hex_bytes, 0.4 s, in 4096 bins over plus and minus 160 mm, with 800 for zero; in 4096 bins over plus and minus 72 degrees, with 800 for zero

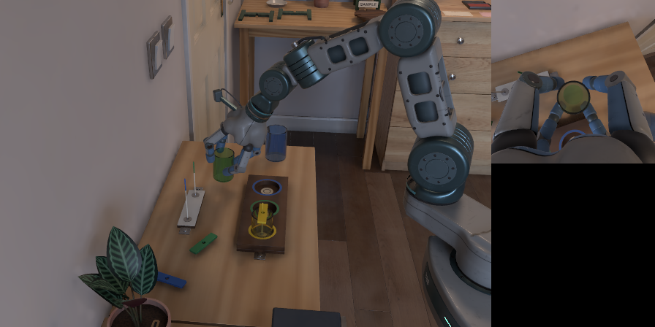R -50 638 1076, -47 86 21, 84 36 40, 51, tips 0 -34 157, 35 0 157, 0 36 157, -35 0 157. Base. Camera 714, 0 52 86, 100 0 0

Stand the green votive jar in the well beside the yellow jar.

4AE87C57E8287B5775C71800800800800800800800800800800800800800800800
